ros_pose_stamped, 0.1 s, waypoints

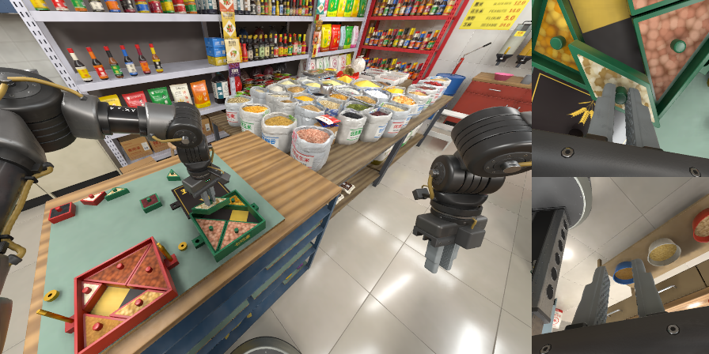R 301 -379 170, -40 -7 -91, 18 -98 0, 24. L 540 194 107, 0 0 -100, -81 58 0, 12. Base. Camera 134 0 572, 75 0 -66, 0 -100 0
right_pose: {position: {x: 0.3008, y: -0.3786, z: 0.1701}, orientation: {x: 0.974, y: 0.090, z: -0.208, w: 0.019}}
right_gripper: {position: 0.0244}
left_pose: {position: {x: 0.5402, y: 0.1944, z: 0.1070}, orientation: {x: 0.456, y: -0.890, z: -0.001, w: 0.000}}
left_gripper: {position: 0.0121}
base: {forward: 0.0000, left: 0.0000, turn_left: 0.000}

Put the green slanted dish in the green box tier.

right_pose: {position: {x: 0.3014, y: -0.3781, z: 0.1706}, orientation: {x: 0.974, y: 0.093, z: -0.206, w: 0.018}}
left_pose: {position: {x: 0.5410, y: 0.1973, z: 0.0875}, orientation: {x: 0.457, y: -0.890, z: 0.001, w: 0.000}}
left_gripper: {position: 0.0003}
base: {forward: 0.0001, left: 0.0000, turn_left: 0.000}
